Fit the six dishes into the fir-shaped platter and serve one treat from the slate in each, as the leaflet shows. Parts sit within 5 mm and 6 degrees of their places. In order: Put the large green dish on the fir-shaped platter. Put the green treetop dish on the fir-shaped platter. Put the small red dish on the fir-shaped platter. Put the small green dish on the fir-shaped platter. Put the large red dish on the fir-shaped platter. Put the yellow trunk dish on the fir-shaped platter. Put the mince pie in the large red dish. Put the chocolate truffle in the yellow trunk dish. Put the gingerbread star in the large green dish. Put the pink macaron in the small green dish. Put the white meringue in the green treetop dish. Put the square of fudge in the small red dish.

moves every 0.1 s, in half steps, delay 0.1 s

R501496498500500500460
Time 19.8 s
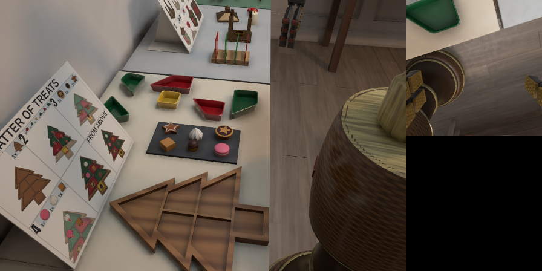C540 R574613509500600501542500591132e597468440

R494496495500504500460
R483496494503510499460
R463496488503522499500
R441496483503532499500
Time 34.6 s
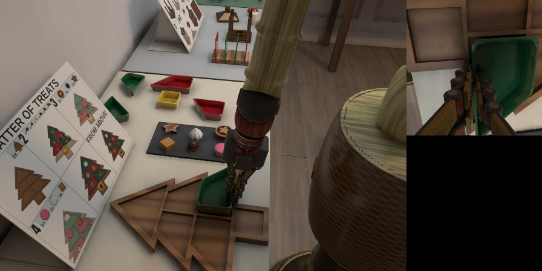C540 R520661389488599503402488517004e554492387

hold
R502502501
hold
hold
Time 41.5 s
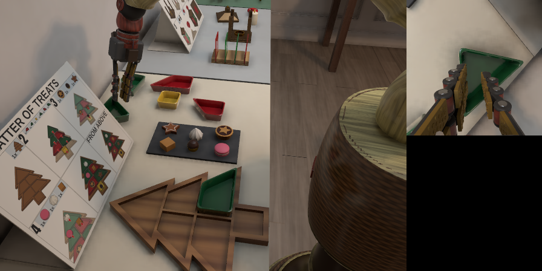C540 R436648481471593479425464444020e531524445

R494450495509506540500
R501452512518512536500
R511456526526516529500
R525464535531518518500
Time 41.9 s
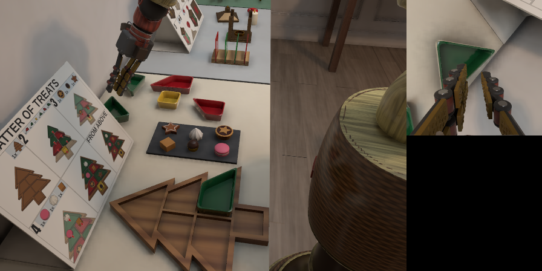C540 R435637482443582493434450444020e541512440

R535472542534520508500
R543478544537522499500
R540482545537524494500
R524476550539522495500
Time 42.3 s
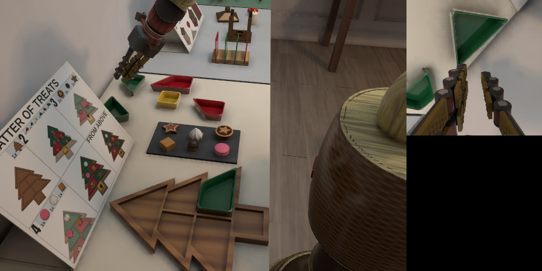C540 R443632492443579523426463443020e547506433

R507470557539520495500
R490462564540522496500
R481458573539522498500
R481462580537524494500
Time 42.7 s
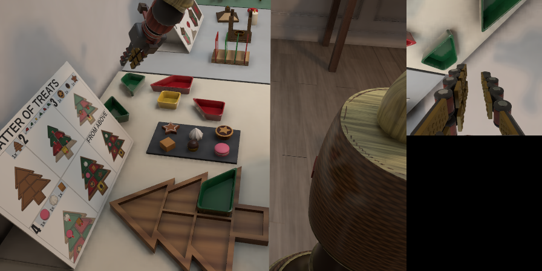C540 R442626504450571549418479447020e541504431

R493470584531526489500
R510488577523528481500
R527506561514528473500
R539524542503524468500
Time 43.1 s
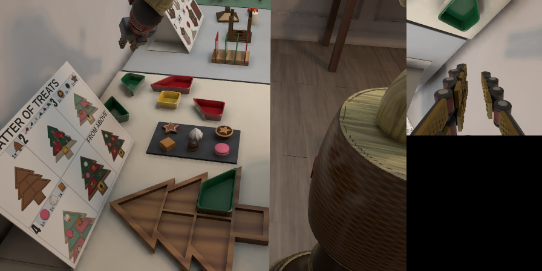C540 R442623521469564570408498461020e531508434

R543536522492520467500
R541546503481518468500
R534550486473512470500
R524554470468506475500
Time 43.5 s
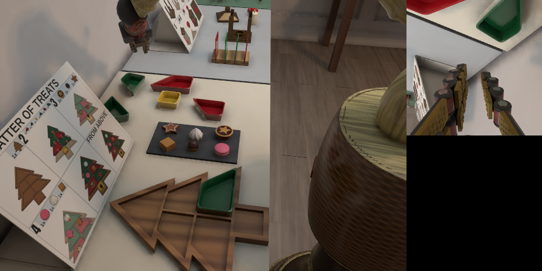C540 R451632524495575566405518473020e526516438

R513552457465502480500
R500548446461498484500
R491544439457494492500
R481538436459490497500
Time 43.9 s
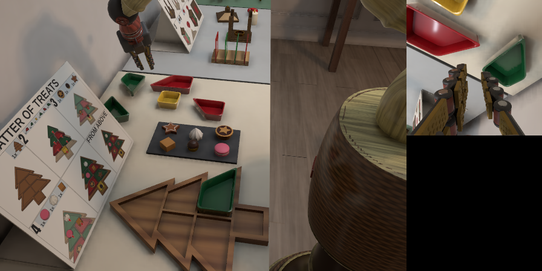C540 R452645513508591540409523466020e523523441

R473530434459488501500
R463524432459486506500
R456516433461484511500
R453510438463484515500
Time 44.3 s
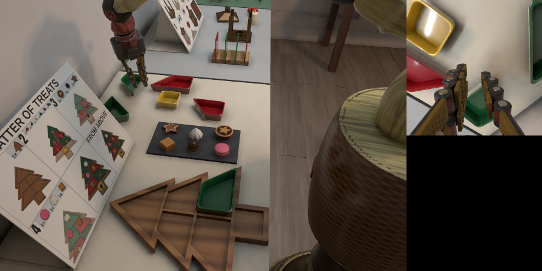C540 R444651498503599512413508452020e522529443

R456502446469484518500
R461496458476486517500
R473494470483490511500
R484494483489496508500
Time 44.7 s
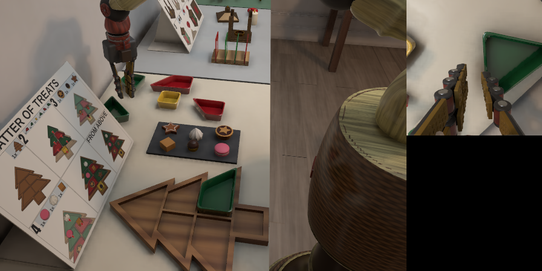C540 R437652489494600495418492444020e521533444

R493496492495498504500
hold
R501496498499500502500
hold
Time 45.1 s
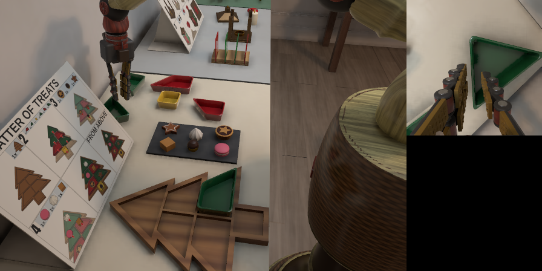C540 R435651487491599491419488443020e521534444

hold
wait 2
R504496497
R505496496
hold
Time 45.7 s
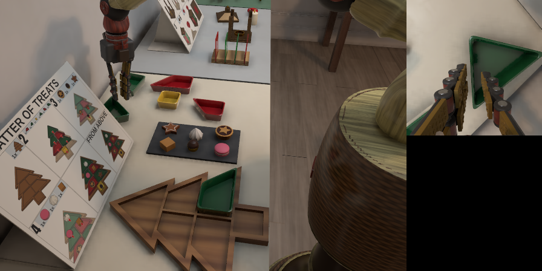C540 R435651487491599491419487443020e522533444

hold
hold
R500512500501500503500
R500528500503498504500
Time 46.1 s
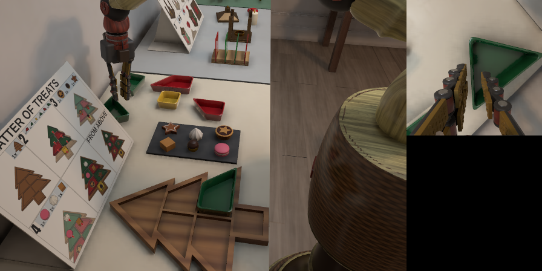C540 R435652487490599491419487443020e521534444

R503540499
R500540500
R503532499
R504518497
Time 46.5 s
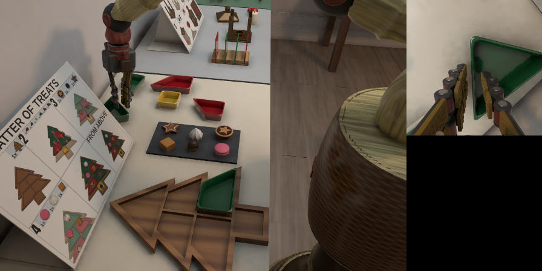C540 R435662487490599492420487442020e520540445

R503504499
hold
hold
hold
R503496499500500500480
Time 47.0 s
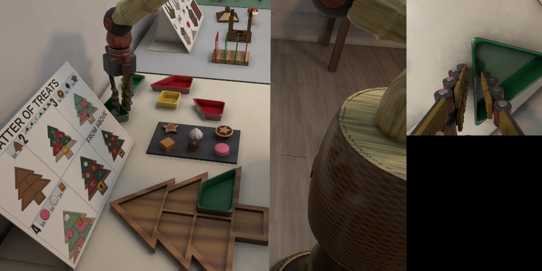C540 R435663487490599492420487442020e520541445

hold
hold
hold
hold
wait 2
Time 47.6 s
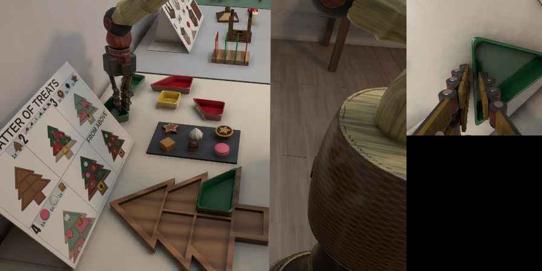C540 R435663487490599492420487442005e520541445

hold
hold
hold
R504490497
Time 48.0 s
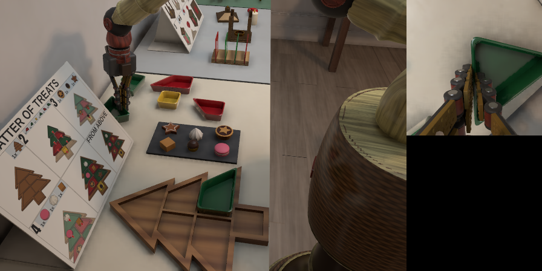C540 R435663487490599492420487442004e520541445

R504478497
R505456496499502502500
R509434491499504502500
R524428474500514500500
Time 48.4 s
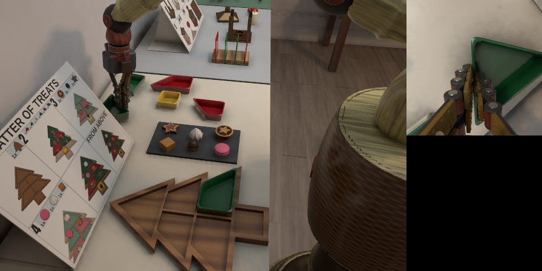C540 R435657487489599492419486443004e522533444

R543440450500530500500
R559462433500546500500
R563478429498558499500
R564488427498564499500
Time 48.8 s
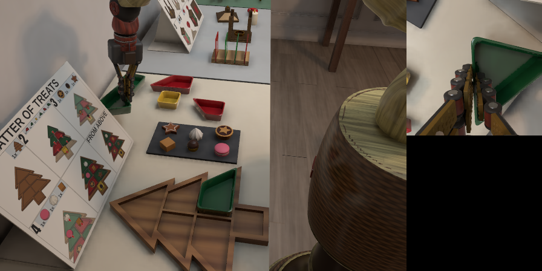C540 R445647476486599496407486466003e528511436

R564494427498566499500
R565496425499566497500
R563496424499566497500
R558496422500566500500
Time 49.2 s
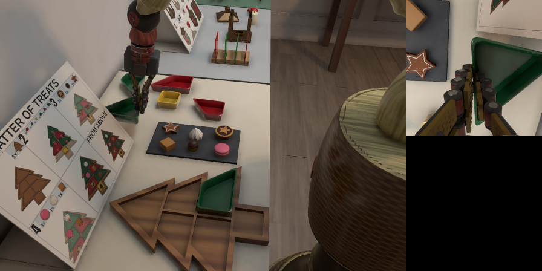C540 R460647458486599504403485521003e532498426

R551496418500566500500
R544496414500566500500
R534496412500566500500
R527496408500566500500
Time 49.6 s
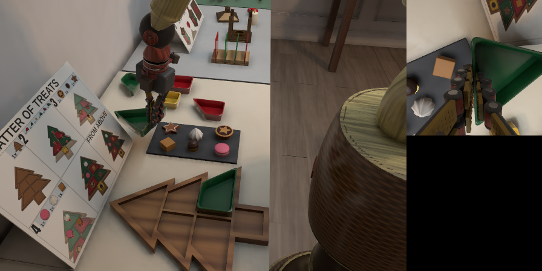C540 R469647439489599510425484564004e534491414

R516494407500568500500
R507496407500568500500
R499496405500566500500
R489496407499566502500
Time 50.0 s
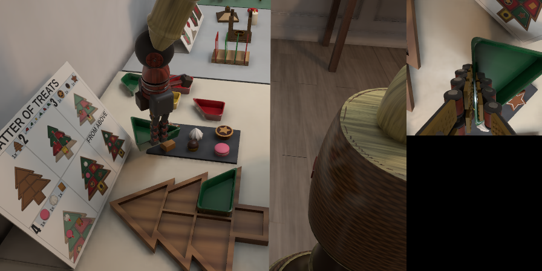C540 R471647421494599515459484590004e532491400

R482496408499568502500
R477496409499568502500
R474496410501566503500
R472498409500566500500
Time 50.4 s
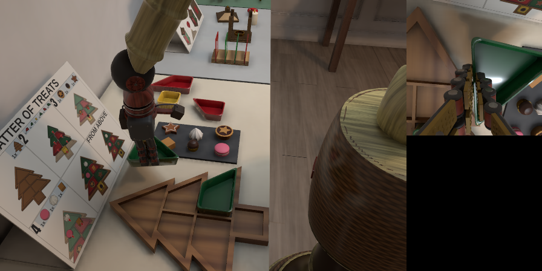C540 R466646401502599516508484598004e528494387

R472500409500566500500
R474504415499564502500
R479510426501562503500
R485514445499554502500
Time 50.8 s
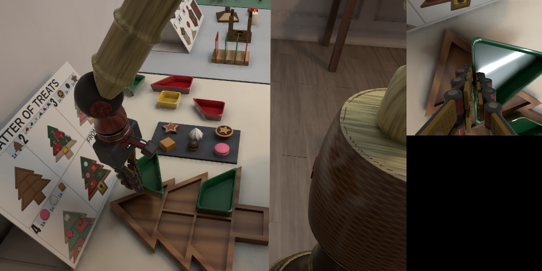C540 R460648380510599514558483580004e523501378

R492514471499538502500
R498510490499520502500
Re479512496
hold
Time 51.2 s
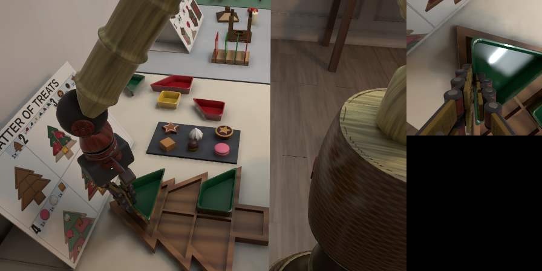C540 R458651375512599511572484568004e521505376

R502494501500500500500
hold
R503502499501500498500
R503514495504500497500
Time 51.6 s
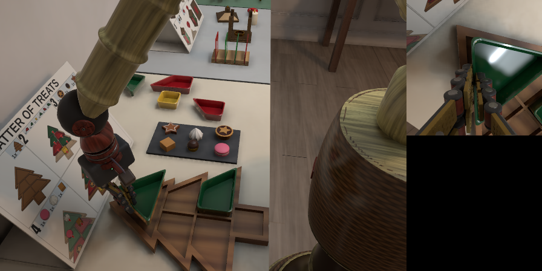C540 R458652375512599511572484567004e520505376

R503526495504500497500
R504534497
R503532499
R504520502
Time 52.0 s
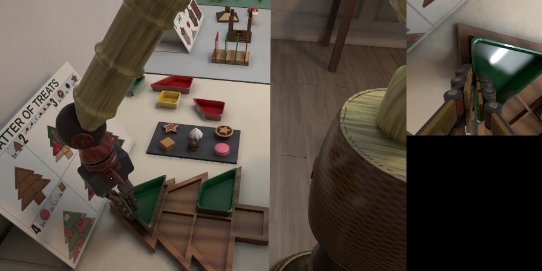C540 R458658374514598513572481567004e517511375

R502506501
hold
R504498500
hold
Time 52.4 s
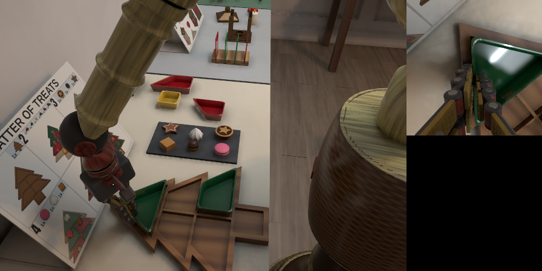C540 R458660374513598513572482567004e517512374

hold
R504500500498500499514
hold
Re484510496
R502498501
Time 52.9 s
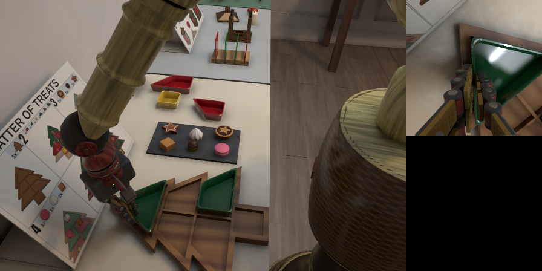C540 R459661374513598513572482567008e517512374

hold
R504494502500500500500
R504486502
R502472501
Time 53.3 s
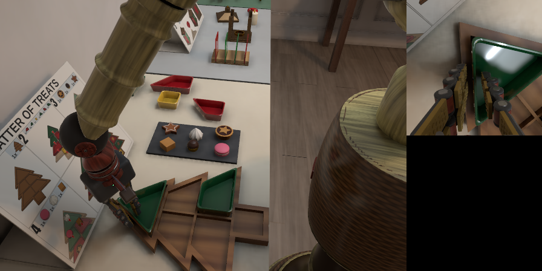C540 R458661374513598513572482567020e517511375

R505452512
R517432533500502500500
R529434566500504500500
R540454597500506500500
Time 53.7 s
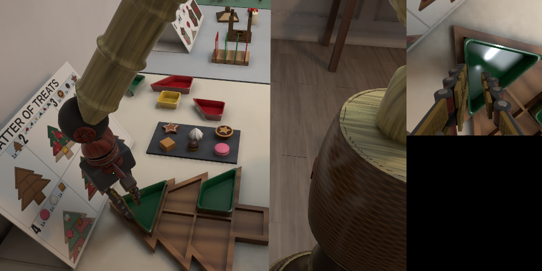C540 R460650379513598513572482567020e522501379

R549478615498508499500
R551490620498508499500
R551496620500508500500
R552498618502510501500
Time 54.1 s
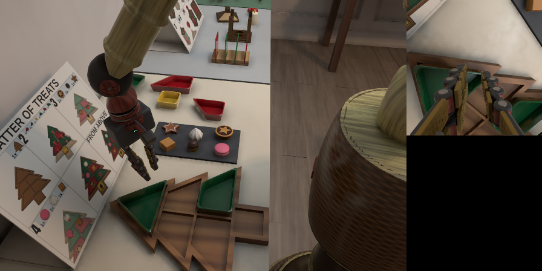C540 R470646404513599510576483563020e527495395

R552496618502510501500
R552496618500510500500
R552496618500508500500
R549496619502508501500
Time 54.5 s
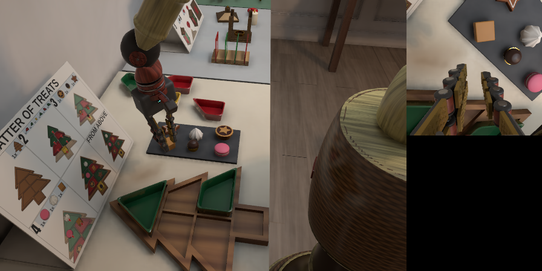C540 R481646430513599509581484557020e533492410

R548496621502510501500
R551498620500510500500
R551498620500508500500
R551498620502508501500
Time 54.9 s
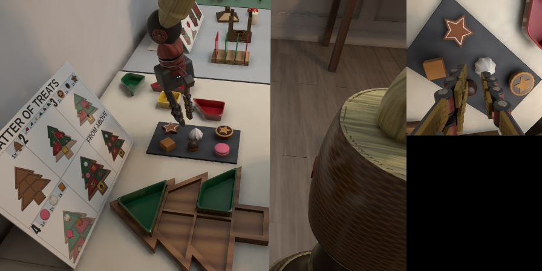C540 R491646456513599507584485551020e539493426

R546500613502508501500
R541508600502508501500
R531514576502508501500
R519516546502506501500
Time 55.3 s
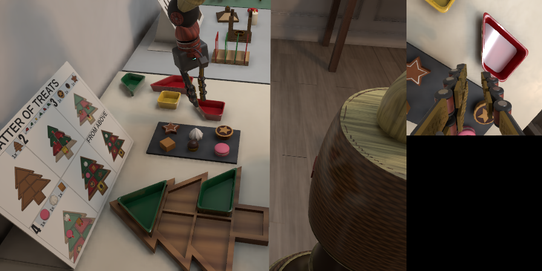C540 R501648479513599506588486546020e544496439

R508512520
R503504504
Re485506508
hold
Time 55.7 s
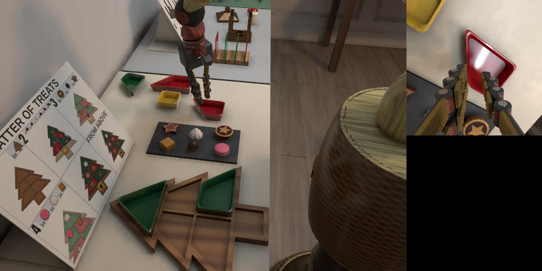C540 R502650484513599506589486544020e544497441

hold
hold
hold
R499508497500502500500
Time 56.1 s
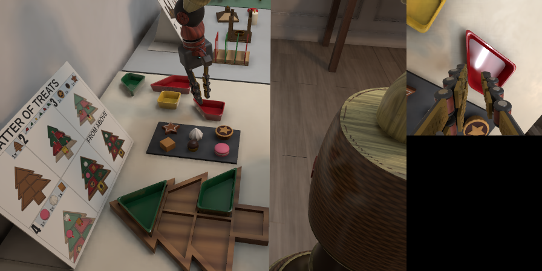C540 R502650484513599506589486544020e544497441

R497520496
R497534496500502500500
R498540499
R501538498500502500500
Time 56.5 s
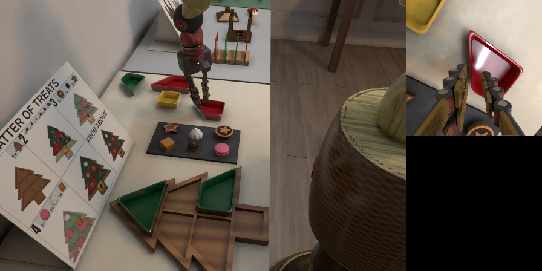C540 R501659483513599506589486543020e541503443

R503530499
R503520499
R503510499
R501502498
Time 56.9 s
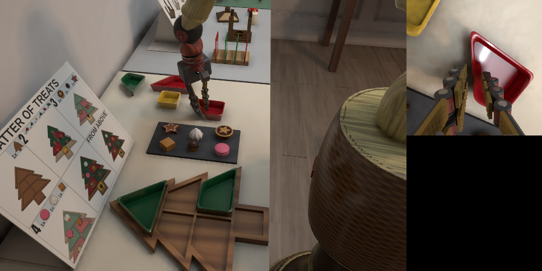C540 R501663483513599506589486543020e539506445

hold
hold
hold
R501498498502500501480
hold
